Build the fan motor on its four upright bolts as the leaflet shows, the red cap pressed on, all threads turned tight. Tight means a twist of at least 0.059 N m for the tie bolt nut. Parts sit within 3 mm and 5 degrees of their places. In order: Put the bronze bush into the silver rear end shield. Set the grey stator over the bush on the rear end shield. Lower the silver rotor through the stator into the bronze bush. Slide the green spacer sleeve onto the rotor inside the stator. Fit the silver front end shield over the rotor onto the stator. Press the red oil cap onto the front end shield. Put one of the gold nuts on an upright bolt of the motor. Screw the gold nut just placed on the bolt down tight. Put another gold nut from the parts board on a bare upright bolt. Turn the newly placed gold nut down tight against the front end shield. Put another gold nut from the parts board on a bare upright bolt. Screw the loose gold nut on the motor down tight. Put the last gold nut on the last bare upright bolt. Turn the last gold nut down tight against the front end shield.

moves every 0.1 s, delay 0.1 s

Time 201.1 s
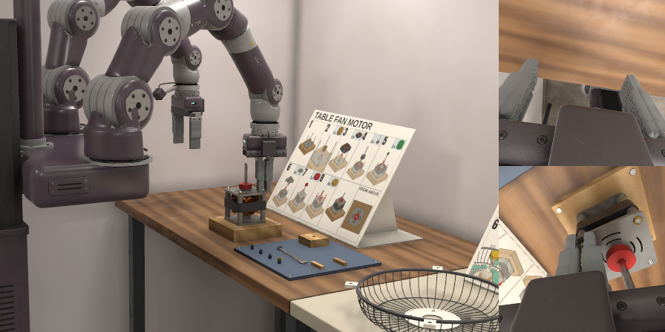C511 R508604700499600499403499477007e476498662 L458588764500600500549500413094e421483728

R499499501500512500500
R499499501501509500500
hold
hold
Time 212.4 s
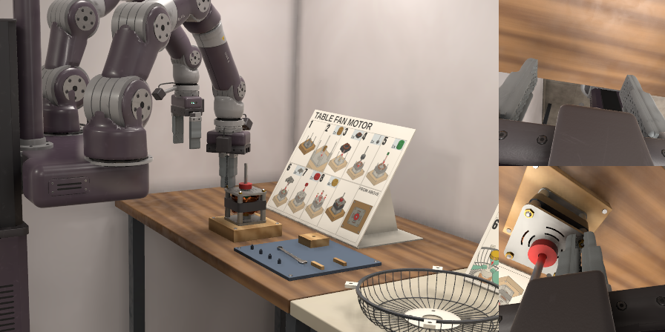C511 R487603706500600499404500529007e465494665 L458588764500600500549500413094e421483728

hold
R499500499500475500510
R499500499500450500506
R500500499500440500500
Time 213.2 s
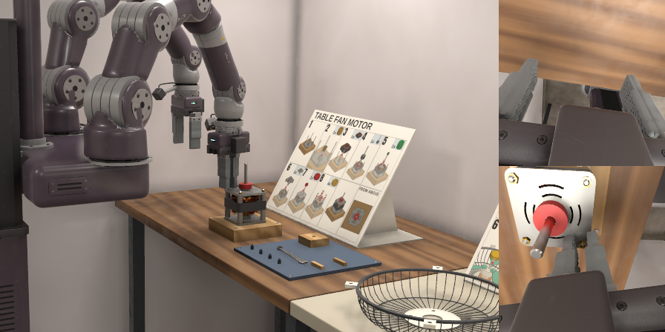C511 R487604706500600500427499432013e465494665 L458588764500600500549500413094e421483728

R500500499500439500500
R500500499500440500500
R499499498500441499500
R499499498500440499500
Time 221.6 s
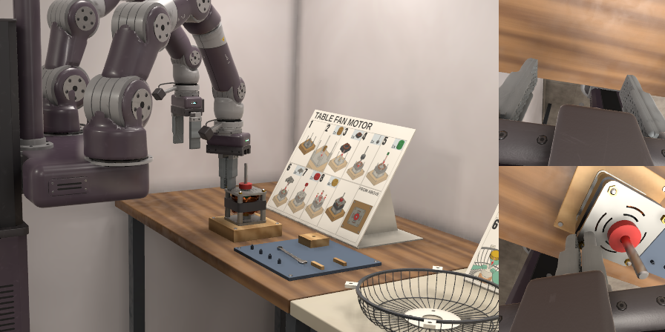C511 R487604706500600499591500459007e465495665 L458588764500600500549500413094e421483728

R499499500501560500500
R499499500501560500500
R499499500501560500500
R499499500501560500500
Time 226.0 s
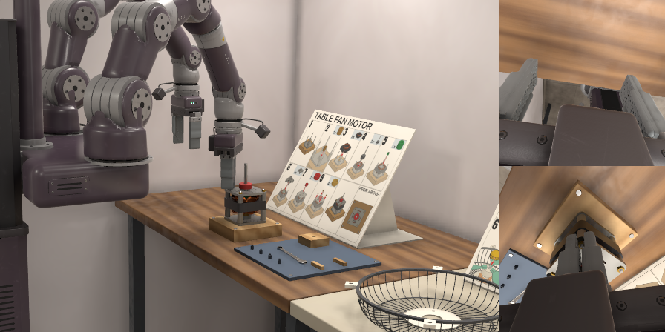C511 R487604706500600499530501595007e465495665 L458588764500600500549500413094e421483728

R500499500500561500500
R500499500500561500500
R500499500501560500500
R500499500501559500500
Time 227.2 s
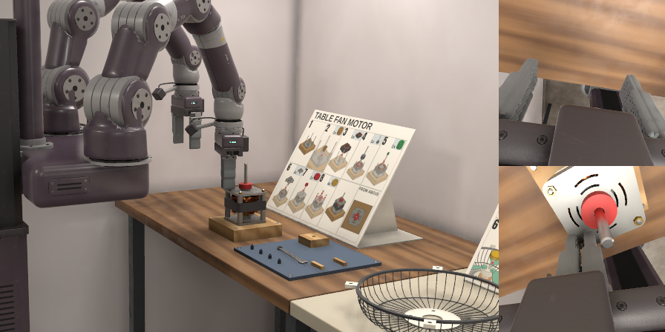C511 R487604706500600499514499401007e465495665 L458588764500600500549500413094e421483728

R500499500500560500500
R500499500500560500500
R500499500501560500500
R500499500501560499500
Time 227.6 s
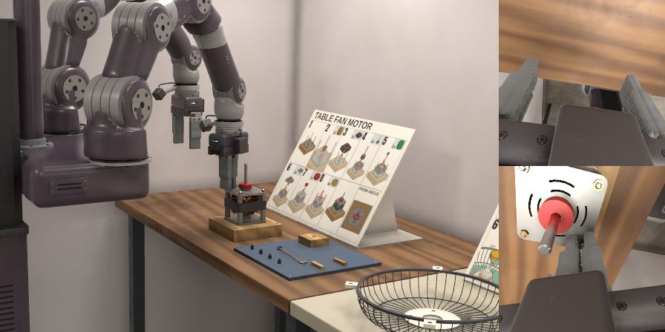C511 R487604706499600499431499428007e465495666 L458588764500600500549500413094e421483728

R500499500501560499500
R500499500501560500500
R500499500501555500500
R500499500501535500500
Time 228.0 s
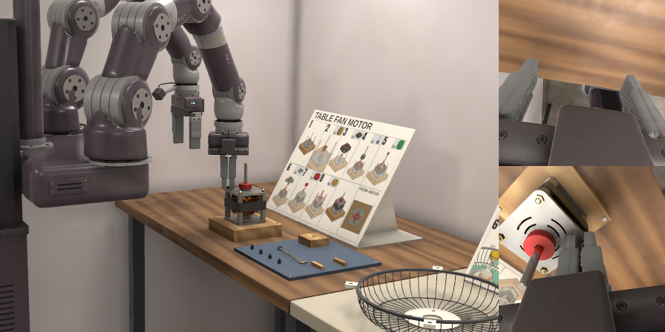C511 R487604706499600499400500509007e465495665 L458588764500600500549500413094e421483728

hold
R500499500500502500500
hold
hold
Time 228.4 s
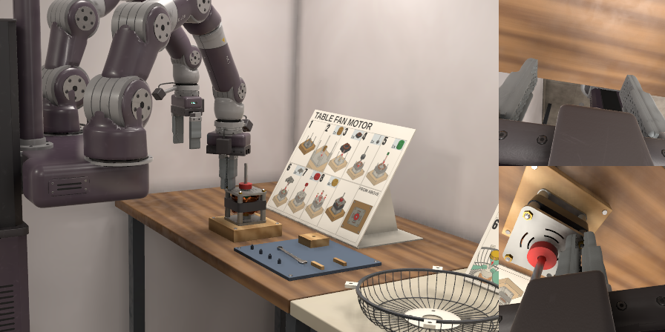C511 R487604706499600499404500529007e465495665 L458588764500600500549500413094e421483728

R500499500501475499510
R500499500501450499506
R499499499500440500500
R499499498500439500500
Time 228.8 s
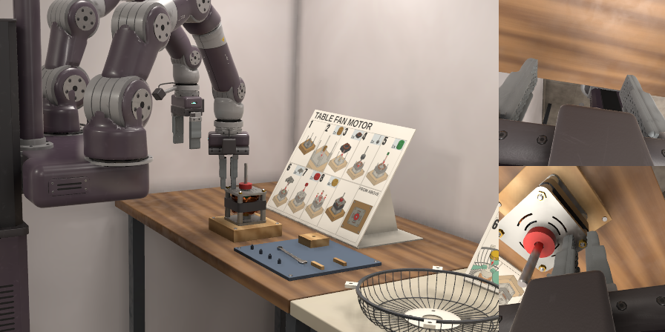C511 R487604706500600500402500483013e465495665 L458588764500600500549500413094e421483728

R500499498500440500500
R500499499500440500500
R499499499500441500500
R499499499500440500500
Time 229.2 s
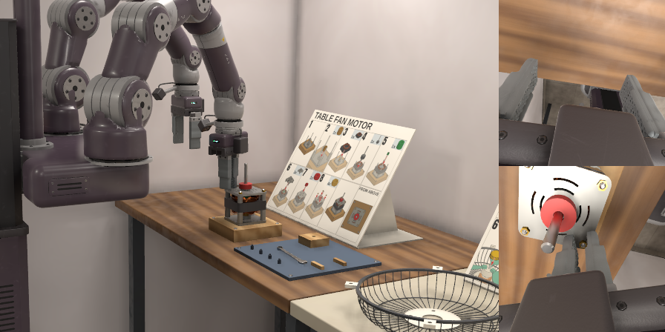C511 R487604706500600500453500412013e465495665 L458588764500600500549500413094e421483728

R500499499500440500500
R500499499500440500500
R500500498500440500500
R499500498500441499500
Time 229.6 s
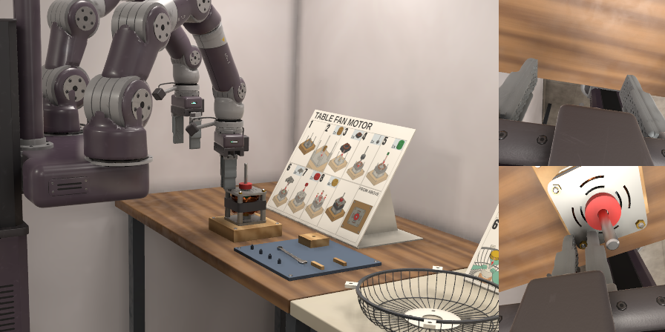C511 R487604706500600500540500408013e465495665 L458588764500600500549500413094e421483728

R499499499500440499500
R500498499499439500500
R500499499499440500500
R500500499500441500500
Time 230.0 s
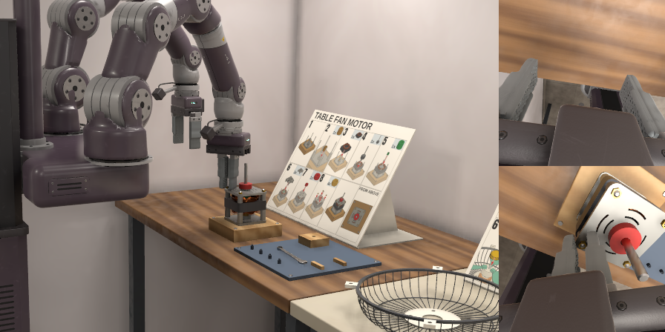C511 R487604706500600499597500475013e465495665 L458588764500600500549500413094e421483728

R499499499500441500500
R499499499500440500500
R500499499500441500500
R500499498500441499500
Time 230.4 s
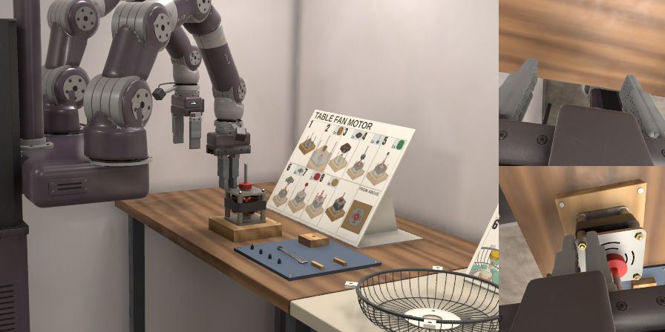C511 R487604706499600499580501560013e465495665 L458588764500600500549500413094e421483728

R500499498500440499500
R499499499500440500500
R499499499500441500500
R500499499500448500487
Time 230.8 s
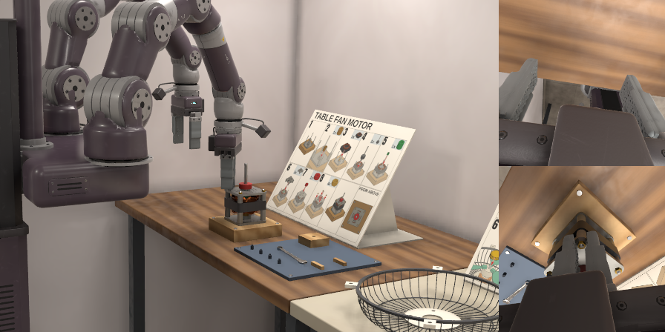C511 R487604706500600499515501599013e465495665 L458588764500600500549500413094e421483728

R500499499500489500500
R500499499501535500500
R500499500501556500500
R500499500500560500500
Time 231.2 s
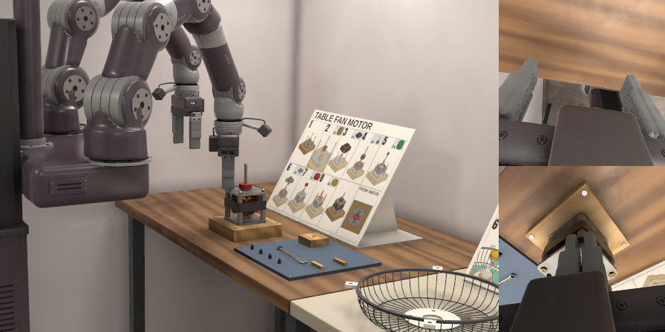C511 R487604706500600500508500600007e465495665 L458588764500600500549500413094e421483728

R500499500500560500500
R500499500501560500500
R500499500501561500500
R500499500501560500500
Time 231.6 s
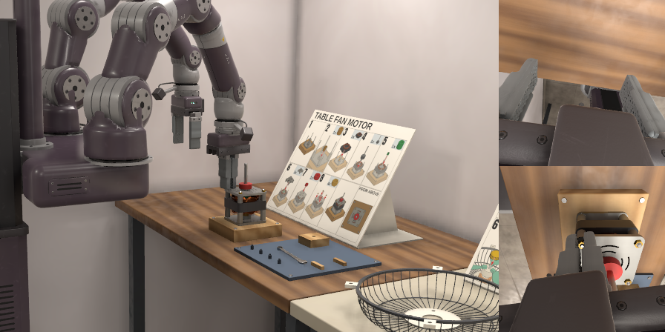C511 R487604706500600499583501555007e465495665 L458588764500600500549500413094e421483728

R500499500500559500500
R500499500500560500500
R500499500501560500500
R500499500501561500500
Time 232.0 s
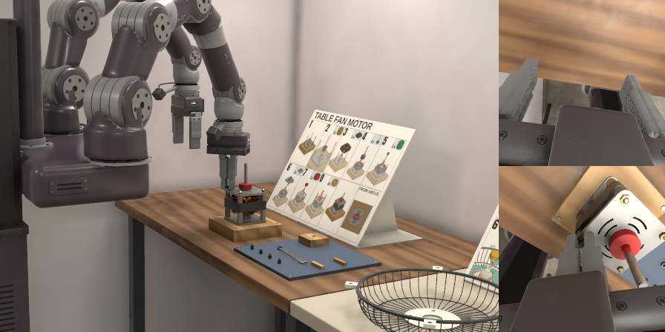C511 R487604706500600499598500481007e465495666 L458588764500600500549500413094e421483728

R500499500501560500500
R500499500501560500500
R500499500501559500500
R500499500500560500500
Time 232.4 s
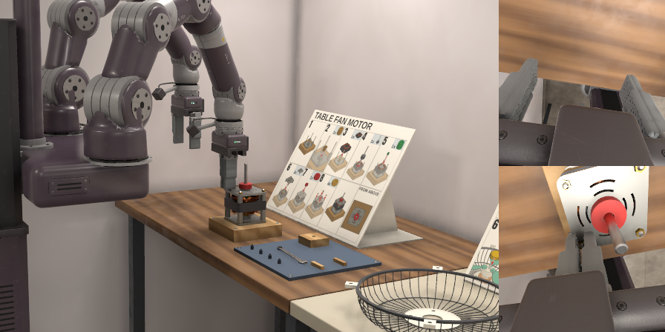C511 R487604706500600499535500406007e465495665 L458588764500600500549500413094e421483728

R500499500500559500500
R500499500501559499500
R500499500501561499500
R500499500501561500500
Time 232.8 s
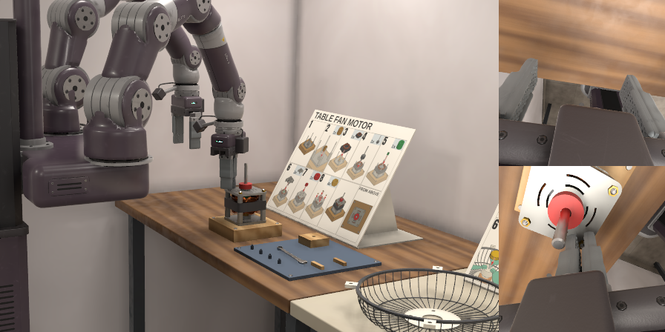C511 R487604706500600499449499414007e465495665 L458588764500600500549500413094e421483728

R500499500501560500500
R500499500501559500500
R500499500501559500500
R500499500500555500500
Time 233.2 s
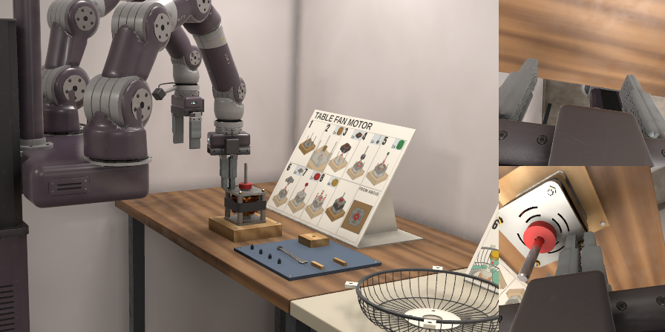C511 R487604706499600499401499487007e465495665 L458588764500600500549500413094e421483728

R500499500500535500500
R500499500501513499500
hold
hold
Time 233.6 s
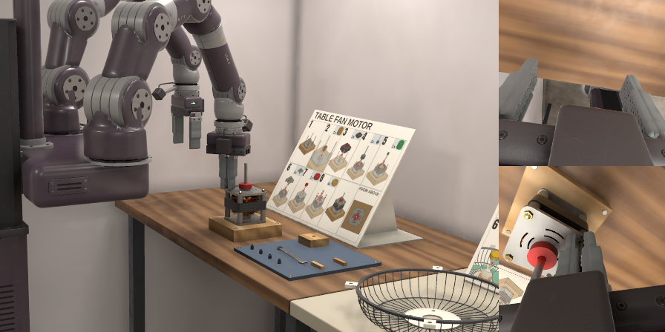C511 R487604706500600499404500529007e465495665 L458588764500600500549500413094e421483728

R500499500500475500510
R500499500500450500506
R500499500500440500500
R499500498500440500500
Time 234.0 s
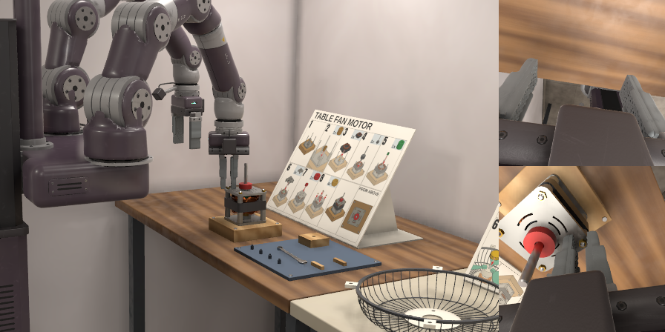C511 R487604706500600499402500482013e465495665 L458588764500600500549500413094e421483728

R499499498500440500500
R499499499500440500500
R500499499500440500500
R500499499500440500500
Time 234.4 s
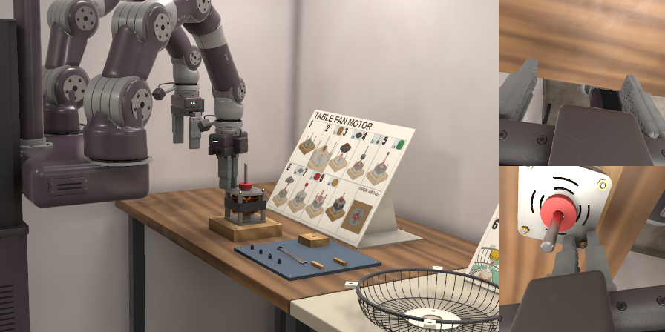C511 R487604706500600499453499412013e465495665 L458588764500600500549500413094e421483728

R500499499500440500500
R499499499500440500500
R499499498500441500500
R500499498500441500500
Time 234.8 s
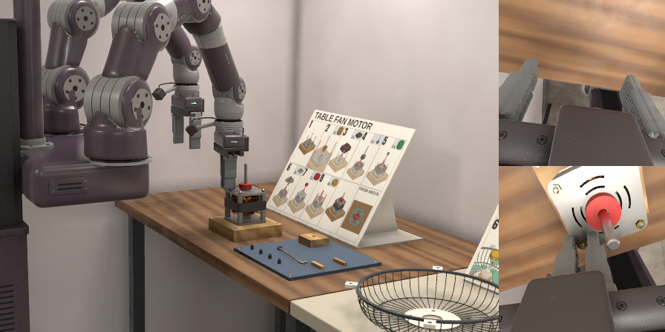C511 R487604706500600500530500404013e465495665 L458588764500600500549500413094e421483728

R500499499500440499500
R500499499500440499500
R499499499500440500500
R499499499499440500500
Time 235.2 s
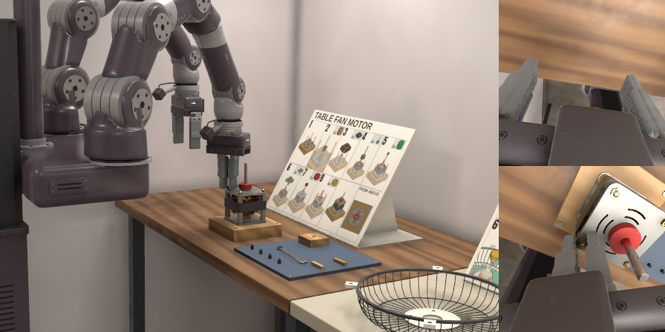C511 R487604706500600500596500474013e465495665 L458588764500600500549500413094e421483728

R500499499500440500500
R500500499500440500500
R500500498500440499500
R499499498500440499500
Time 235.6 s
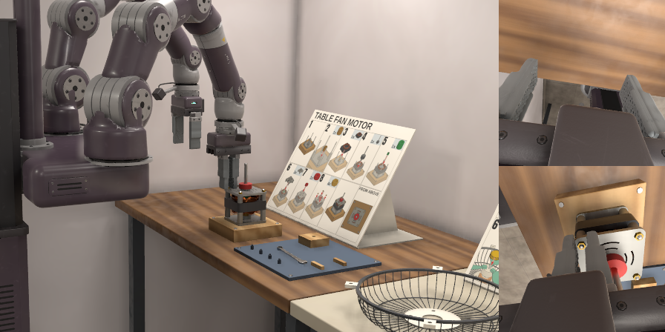C511 R487604706500600500581501559013e465495665 L458588764500600500549500413094e421483728

R499499499500439500500
R500499499500441500500
R500499499500440500500
R500499499500449500487
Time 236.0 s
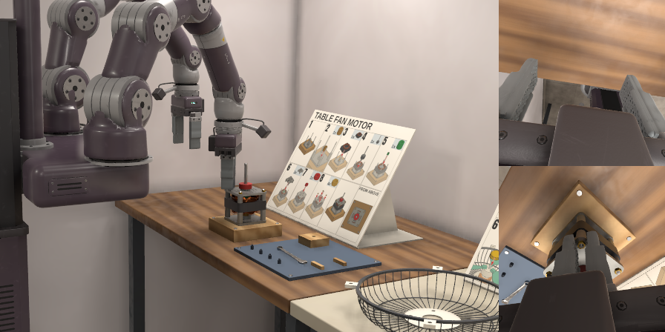C511 R487604706500600500503500600013e465495665 L458588764500600500549500413094e421483728

R499499499500489500500
R499499500501532499500
R499499500501553500500
R500499500500557500500
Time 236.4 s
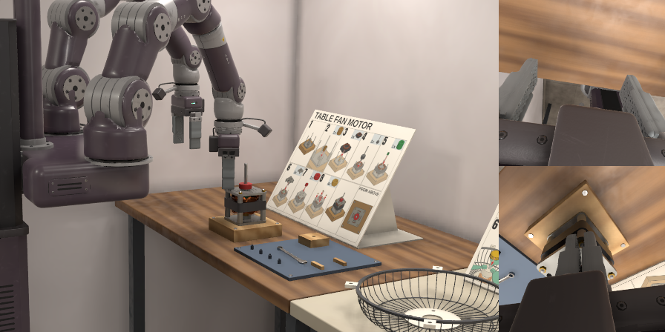C511 R487604706500600500505500600007e465495665 L458588764500600500549500413094e421483728

R500499500500557500500
R500499500501557500500
R500499500501558500500
R500499500501557500500
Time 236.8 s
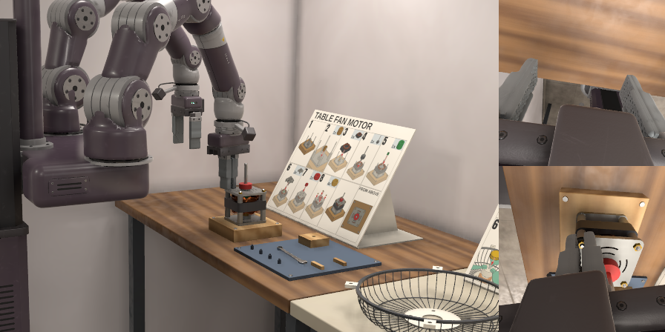C511 R487604706500600499579501562007e465495665 L458588764500600500549500413094e421483728

R500499500501557500500
R500499500501557500500
R500499500501557500500
R500499500501557500500
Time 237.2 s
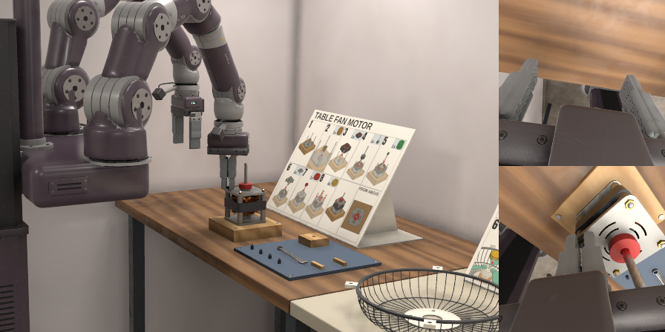C511 R487604706500600499600500492007e465495665 L458588764500600500549500413094e421483728

R500499500500557500500
R500499500500557500500
R500499500501557500500
R500499500501557500500
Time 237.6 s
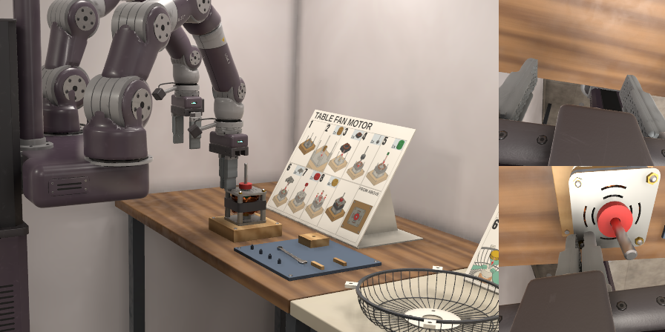C511 R487604706500600499551499414007e465495666 L458588764500600500549500413094e421483728

R500499500501557500500
R500499500501557500500
R500499500501557499500
R500499500500558499500
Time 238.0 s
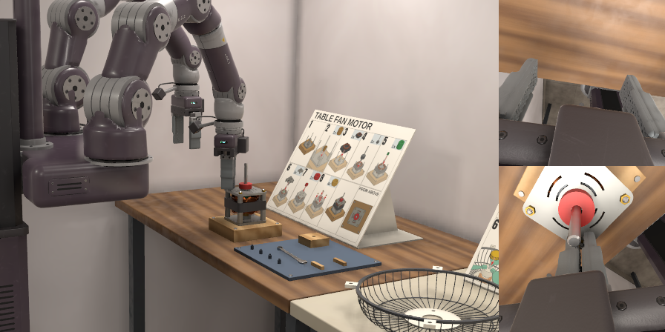C511 R487604706500600499469499405007e465495665 L458588764500600500549500413094e421483728

R500499500501557500500
R500499500501553500500
R500499500501533500500
hold
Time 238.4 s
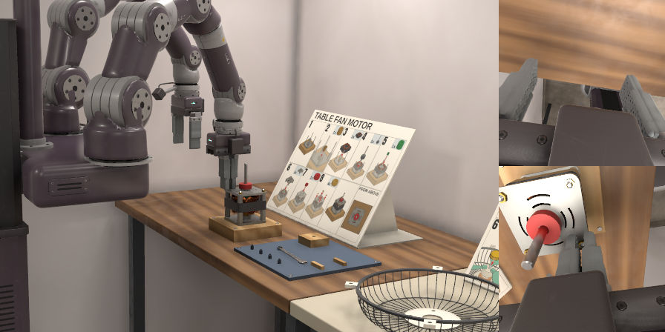C511 R487604706500600499411499455007e465495665 L458588764500600500549500413094e421483728

R500499500500502500500
hold
hold
R500499500501508499500
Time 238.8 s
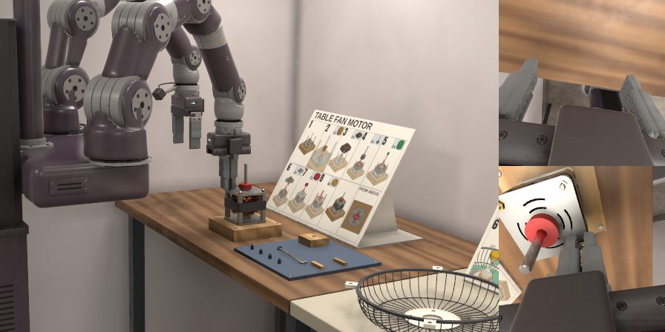C511 R487604706499600499409499459007e465495666 L458588764500600500549500413094e421483728

R500499500501515499500
R500499500501511500500
hold
hold
